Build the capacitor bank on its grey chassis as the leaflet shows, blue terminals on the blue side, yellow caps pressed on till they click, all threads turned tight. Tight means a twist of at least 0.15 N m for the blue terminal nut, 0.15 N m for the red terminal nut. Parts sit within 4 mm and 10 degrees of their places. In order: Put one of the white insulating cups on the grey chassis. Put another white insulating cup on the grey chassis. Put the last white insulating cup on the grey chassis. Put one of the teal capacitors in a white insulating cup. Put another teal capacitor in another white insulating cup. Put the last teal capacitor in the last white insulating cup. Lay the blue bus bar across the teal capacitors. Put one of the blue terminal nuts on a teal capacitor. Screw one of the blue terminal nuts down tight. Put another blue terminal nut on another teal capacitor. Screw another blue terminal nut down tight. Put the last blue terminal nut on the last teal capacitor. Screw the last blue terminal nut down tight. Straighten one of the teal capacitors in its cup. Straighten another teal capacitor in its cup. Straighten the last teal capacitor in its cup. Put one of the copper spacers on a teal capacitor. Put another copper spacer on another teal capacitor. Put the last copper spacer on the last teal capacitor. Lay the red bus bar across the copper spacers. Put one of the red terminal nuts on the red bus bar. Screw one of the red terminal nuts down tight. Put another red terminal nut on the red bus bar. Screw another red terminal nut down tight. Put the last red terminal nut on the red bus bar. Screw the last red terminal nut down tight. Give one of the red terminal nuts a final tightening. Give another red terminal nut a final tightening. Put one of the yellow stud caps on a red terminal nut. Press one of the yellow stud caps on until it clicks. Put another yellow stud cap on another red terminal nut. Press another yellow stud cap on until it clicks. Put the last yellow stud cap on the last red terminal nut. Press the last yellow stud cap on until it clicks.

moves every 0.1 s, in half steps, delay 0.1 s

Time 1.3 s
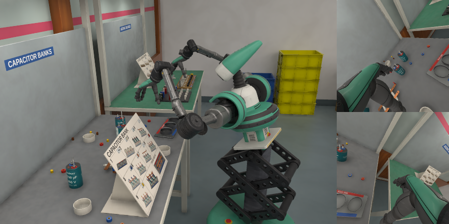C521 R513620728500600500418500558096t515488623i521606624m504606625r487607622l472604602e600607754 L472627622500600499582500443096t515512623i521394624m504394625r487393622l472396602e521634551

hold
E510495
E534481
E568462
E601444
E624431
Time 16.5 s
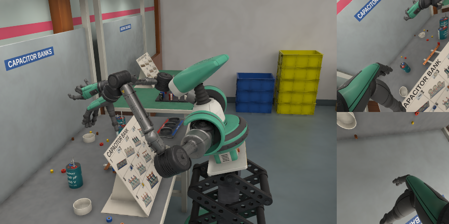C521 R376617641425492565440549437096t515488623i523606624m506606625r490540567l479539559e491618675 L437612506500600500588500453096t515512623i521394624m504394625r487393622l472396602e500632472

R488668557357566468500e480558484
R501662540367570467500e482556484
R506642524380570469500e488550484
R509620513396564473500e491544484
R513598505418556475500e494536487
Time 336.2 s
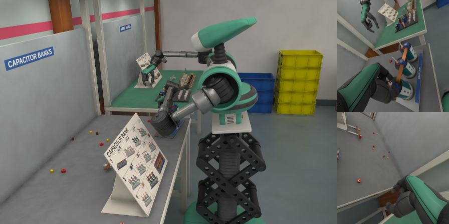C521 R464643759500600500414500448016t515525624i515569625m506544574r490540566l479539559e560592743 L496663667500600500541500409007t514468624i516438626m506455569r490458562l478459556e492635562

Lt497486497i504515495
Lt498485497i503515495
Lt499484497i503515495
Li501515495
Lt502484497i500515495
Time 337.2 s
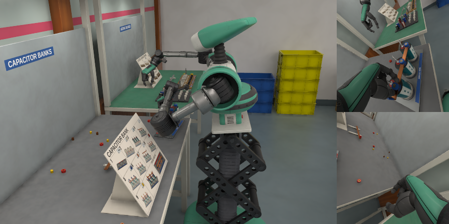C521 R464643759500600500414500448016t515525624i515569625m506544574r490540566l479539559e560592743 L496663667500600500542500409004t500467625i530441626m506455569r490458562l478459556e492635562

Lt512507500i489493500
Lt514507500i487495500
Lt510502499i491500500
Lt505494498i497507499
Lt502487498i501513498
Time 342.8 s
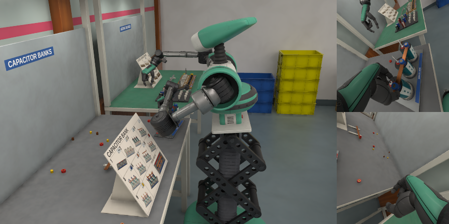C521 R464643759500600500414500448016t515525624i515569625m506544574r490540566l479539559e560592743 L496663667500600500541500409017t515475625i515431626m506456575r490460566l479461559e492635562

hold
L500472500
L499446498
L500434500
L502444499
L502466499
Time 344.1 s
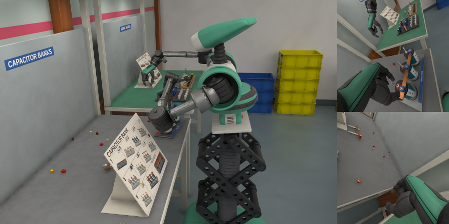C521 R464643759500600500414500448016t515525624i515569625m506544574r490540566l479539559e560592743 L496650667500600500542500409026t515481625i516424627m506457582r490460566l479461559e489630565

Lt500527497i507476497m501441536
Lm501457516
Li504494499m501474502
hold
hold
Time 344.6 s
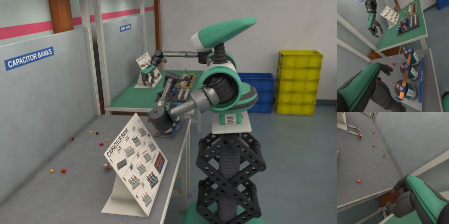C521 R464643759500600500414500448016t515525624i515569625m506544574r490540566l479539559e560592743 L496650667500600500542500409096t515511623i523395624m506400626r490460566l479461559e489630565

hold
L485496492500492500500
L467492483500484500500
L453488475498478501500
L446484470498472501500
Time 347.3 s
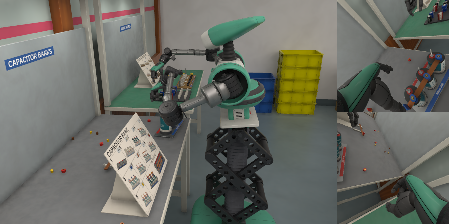C521 R481643777500600501414500449016t515525624i515569625m506544574r490540566l479539559e577592761 L488645671500600500576500435096t515512623i524394624m506394626r490460566l479461559e502626575

B475461497
B476464497
B479468497
B482473497
B486479498
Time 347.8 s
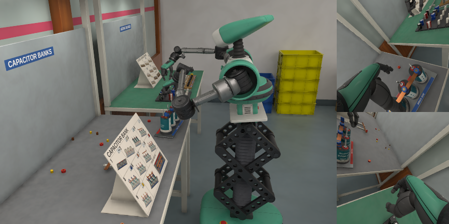C521 R500643796500600500413500450016t515525624i515569625m506544574r490540566l479539559e596592780 L505645691500600500575500434096t515512623i524394624m506394626r490460566l479461559e519626595

B491486499
B496493500
hold
hold
hold
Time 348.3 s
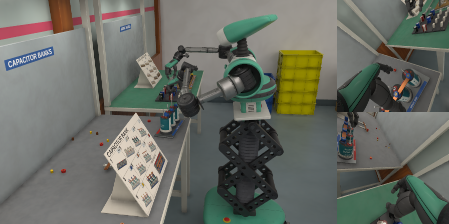C521 R504643801500600500413500450016t515525624i515569625m506544574r490540566l479539559e600592783 L509645695500600500575500434096t515512623i524394624m506394626r490460566l479461559e522626599

hold
hold
hold
hold
hold
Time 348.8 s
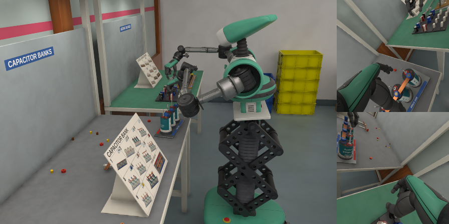C521 R504643801500600500413500450016t515525624i515569625m506544574r490540566l479539559e600592783 L509645695500600500575500434096t515512623i524394624m506394626r490460566l479461559e522626598

hold
L489510494500494500500t500491501i500507501m500503499
L477522486500488500500t500490501i500508501m500509499
L465538478500480500500t500492501i500507501m500510500
L462544478500478500500i500505500m500506500
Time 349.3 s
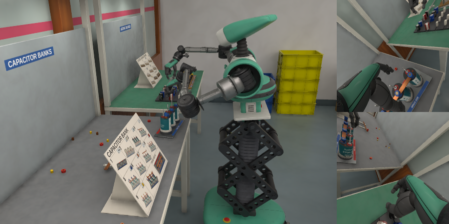C521 R504643801500600500413500450016t515525624i515569625m506544574r490540566l479539559e600592783 L507647694500600500578500437090t515505624i524401625m506398625r490460566l479461559e523627597

L464540481500480500500t500495501i500502501m500501501
L473530484500486500500t500499500i500501500m500501500
L485516492500492500500
hold
L500500500
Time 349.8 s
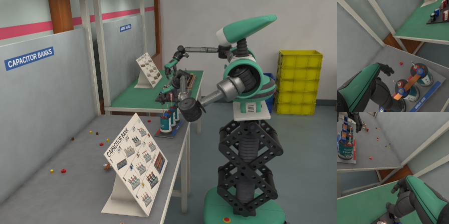C521 R504643801500600500413500450016t515525624i515569625m506544574r490540566l479539559e600592783 L499656689500600500586500449081t515501624i524405626m506405625r490460566l479461559e525631594

hold
L501502499
L500514497
L499526496
L499536496
L500538497501500501500
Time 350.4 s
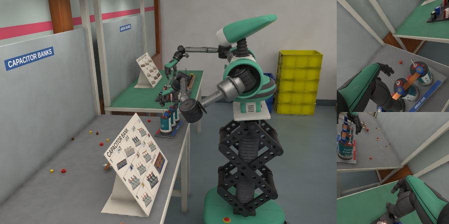C521 R504643801500600500413500450016t515525624i515569625m506544574r490540566l479539559e600592783 L499661689500600500586500449081t515501624i524405626m506405625r490460566l479461559e526632593

L501540499
L500536500
L500534500
L500528500
L500518500e500500497
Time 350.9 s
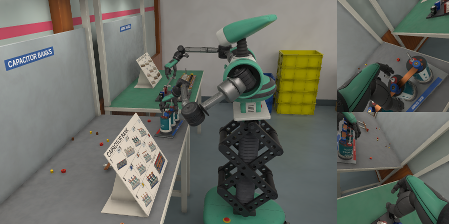C521 R504643801500600500413500450016t515525624i515569625m506544574r490540566l479539559e600592783 L499669689500600500586500449081t515501624i524405626m506405625r490460566l479461559e528635592

L500506500
hold
Lt500496500i500502500m500503500
Lt500491500i500508500m500509500
Lt500487500i500511500m500512500
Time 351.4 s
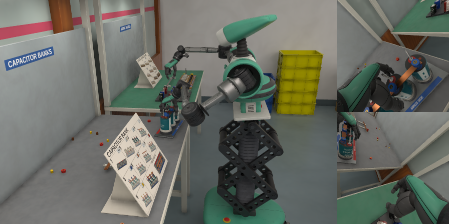C521 R504643801500600500413500450016t515525624i515569625m506544574r490540566l479539559e600592783 L499671689499600500586501449077t515499624i524406626m506407625r490460566l479461559e528635591

Lt500488500i500511500m500512500
Lt500488500i500511500m500512500
Lt500496500i500501500m500502500
Lt501484499i499506500m500505499r500500498l500500498
Lt502473496i499511499m500510497r500500497
Lt502471495i499513499m500513497l500500497
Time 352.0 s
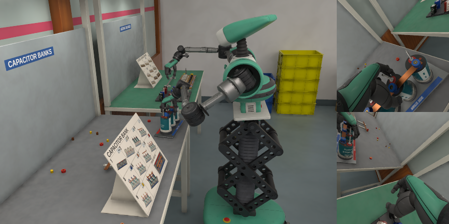C521 R504643801500600500413500450016t515525624i515569625m506544574r490540566l479539559e600592783 L499671689499600500586501449057t515488625i524415626m506417626r490460565l479461558e528635591

Lt502471494i499516498m500516496r500500497
Lt502471494r500500497l501499498
Lm500515497l501499498
Lr499500497l500499498
hold
Lr500499497l500500498
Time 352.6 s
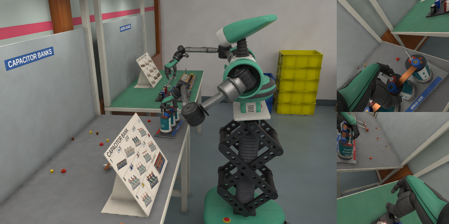C521 R504643801500600500413500450016t515525624i515569625m506544574r490540566l479539559e600592783 L499671689500600500586500449056t515487625i524416625m506417625r490460560l479459554e528635591

L501500499500498500500
L501500499500490500500r500499498l500499498
L500500500500480500500
L500500500500474500500
L500500500500474500500t504471494r500499499
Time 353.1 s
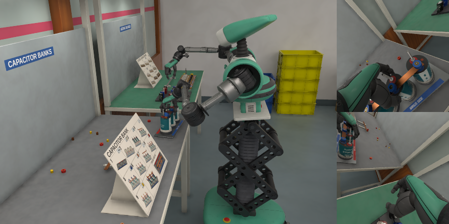C521 R504643801500600500413500450016t515525624i515569625m506544574r490540566l479539559e600592783 L499671689500600500590500457056t513487624i525416625m506417625r490459557l478458551e528636593

L500500500500474500500
L499500499500474500500t508471494r500498499
L500500497500482500500
Lt510471494i496515499
hold
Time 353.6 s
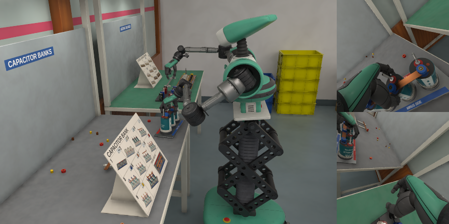C521 R504643801500600500413500450016t515525624i515569625m506544574r490540566l479539559e600592783 L499671689500600500597500474055t511487624i526416625m506417625r490457556l478458551e529638597

Lt511471494i496516498
L500500500500496500500
L500500500500490500500
L500500500500484500500
hold
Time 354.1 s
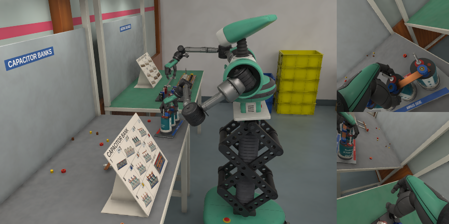C521 R504643801500600500413500450016t515525624i515569625m506544574r490540566l479539559e600592783 L499671688500600500598500478056t513487624i525416625m506418625r490457556l478458551e529638598

hold
Lt510470494
hold
Lt508477496i497512499m500511498
Lt503492500i499504500m500504500
Lt500501500i500499500m500499500
Lt500501500i500499500m500499500
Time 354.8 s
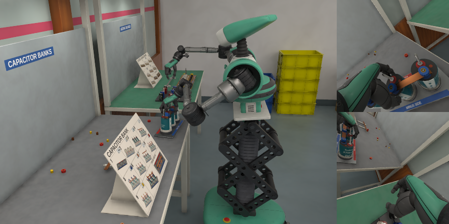C521 R504643801500600500413500450016t515525624i515569625m506544574r490540566l479539559e600592783 L499671688500600500598500480057t513489624i525416625m506418625r490457556l478458551e529638599

Lt501501500i500498500m500498500
Lt501501500i500498500m500498500
Lt501506500i500495500m500495500r500501501l500501501
Lt502509500i499493500m500493500r500501502l500500503
Lt502506500i499496500m500495500r500502506l500501504
Lt501502500i499500500r500501504
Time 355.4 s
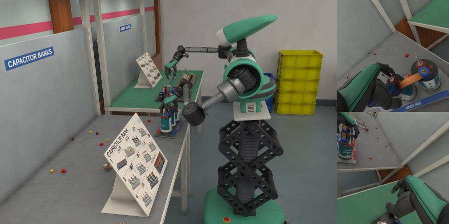C521 R504643801500600500413500450016t515525624i515569625m506544574r490540566l479539559e600592783 L499671689500600500598500481071t514496624i525409625m506411625r490458557l478459552e529638599

Lr500503504l501503504
Lt500499500r500502504l501502503
Ll501501503
hold
Lr500499501
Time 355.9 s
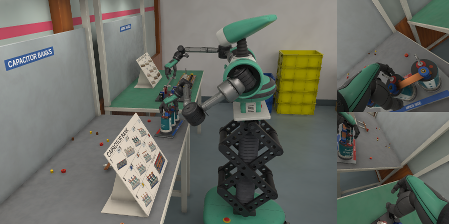C521 R504643801500600500413500450016t515525624i515569625m506544574r490540566l479539559e600592783 L499671689500600500598500481073t515497624i524409625m506409625r491460565l479461559e529638599

Lr500499501
Ll500500501
L500494500
L500472500
L500444500t500503500i500497500m500497500r500500501
L500428500t500504500i500496500m500496500
L501428501
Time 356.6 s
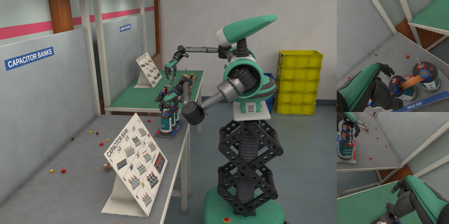C521 R504643801500600500413500450016t515525624i515569625m506544574r490540566l479539559e600592783 L499665689500600501598501481075t515498624i524409625m506409625r491460566l479461560e528637600

L505446514500508500500
L511466533499516499500e489478523
L515486551497528500500
L520496565500534500500
L523504571500538500500
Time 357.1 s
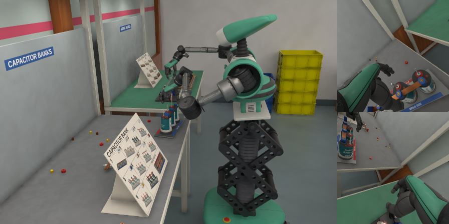C521 R504643801500600501413500450016t515525624i515569625m506544574r490540566l479539559e600592783 L501654696500600499595500468081t515501624i524405625m506406625r491460566l479461560e525631607

L521504569500538500500
L518508559500532500500
L514512543503522500500
L508510525503512500500
hold
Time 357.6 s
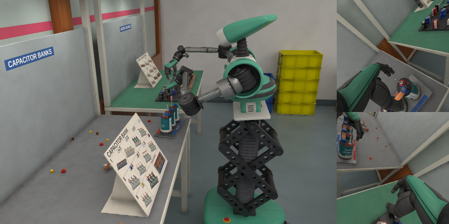C521 R504643801500600500413500450016t515525624i515569625m506544574r490540566l479539559e600592783 L506656711500600499583500444081t515501624i524405625m506406625r491460566l479461560e526631615

hold
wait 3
L499500499
hold
hold
hold
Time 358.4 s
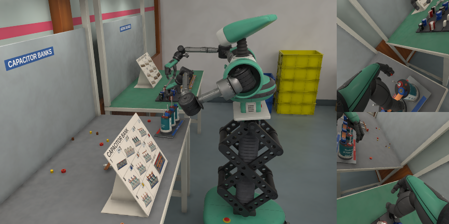C521 R504643801500600500413500450016t515525624i515569625m506544574r490540566l479539559e600592783 L506656711500600500582500443081t515501624i524405625m506406625r491460566l479461560e526631614

L500514497
L500528494
L500538494500502500500
L500538497e504510489
L500538500e503508492
L500536500
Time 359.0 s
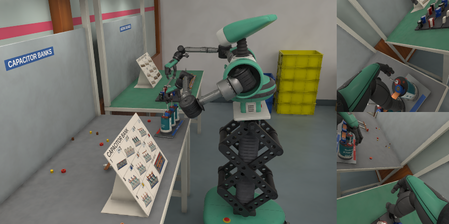C521 R504643801500600500413500450016t515525624i515569625m506544574r490540566l479539559e600592783 L505664710500600500582500442081t515501624i524405625m506406625r491460566l479461560e527634612

L500534500
L500528500
L500516500
hold
hold
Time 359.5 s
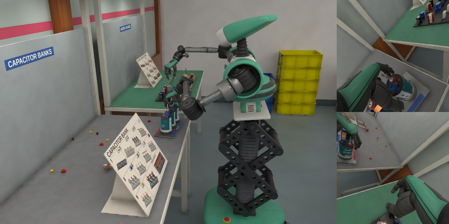C521 R504643801500600500413500450016t515525624i515569625m506544574r490540566l479539559e600592783 L505671711500600500582500442081t515501624i524405625m506406625r491460566l479461560e528636611

Lt500497500i500502500m500503500
Lt500492500i500508500m500508500
Lt500488500i500512500m500512500
Lt500488500i500512500m500512500
Lt500489500i500502500m500512500
L501500499t500501500m500501500
